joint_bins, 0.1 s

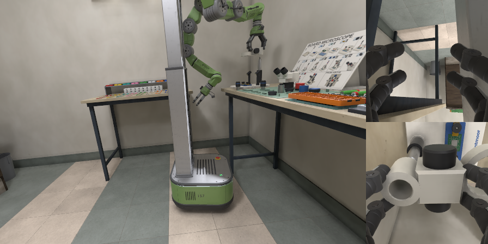R joints -47 28 56 21 131 133 -13, 460 212 1102, 0 1 -100, -98 -18 0, 76, tips 20 -47 147, 18 45 147, -18 45 147, -18 -45 147. L joints -9 -39 16 76 143 116 -126, -11 205 731, -67 8 -74, -11 -99 0, 50, tips 18 33 147, 18 -33 147, -18 -33 147, -18 33 147. Torso joints 846. Base. Camera 47 -1208 943, -13 96 -26, 99 11 -8

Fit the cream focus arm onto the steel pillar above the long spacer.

128 128 126 129 130 127 129 123 128 128 128 128 128 128 128 128 128 128 128 128 128 128 128 128 128 128 128 102 128 128 128 128 128 128 128 128 128 128 128 128 128 128 128 128
